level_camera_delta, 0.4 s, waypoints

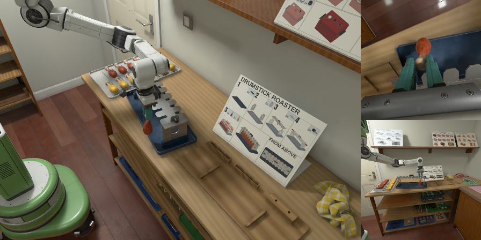R -138 829 917, 0 100 0, -42 0 91, 23. Base. Camera 1905, 0 68 73, 100 0 0

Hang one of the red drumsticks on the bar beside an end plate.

R523506493501499500494 B500500500
